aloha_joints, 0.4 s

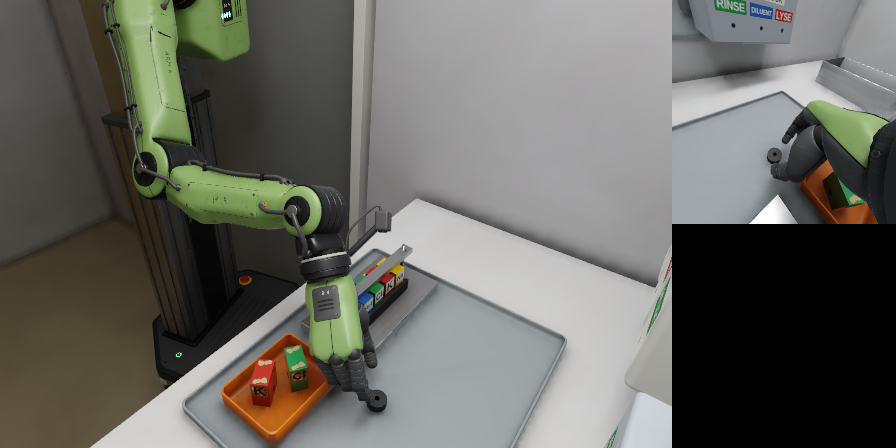R joints 24 31 74 -69 77, 605 -475 53, 36 9 -93, 26 -97 0, 22, tips 15 21 124, 15 73 125, 6 43 74, -10 40 66. Torso joints 716. Camera 709 -832 537, -32 76 -56, 92 39 0
[0.418, 0.535, 1.300, -1.200, 1.350, 0.23, 0.015, 0.021, 0.124, 0.015, 0.073, 0.125, 0.006, 0.043, 0.074, -0.010, 0.040, 0.066, 0.716]

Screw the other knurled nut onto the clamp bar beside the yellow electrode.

[0.426, 0.534, 1.249, -1.144, 1.355, 0.23, 0.015, 0.021, 0.124, 0.015, 0.073, 0.125, 0.006, 0.043, 0.074, -0.010, 0.040, 0.066, 0.716]
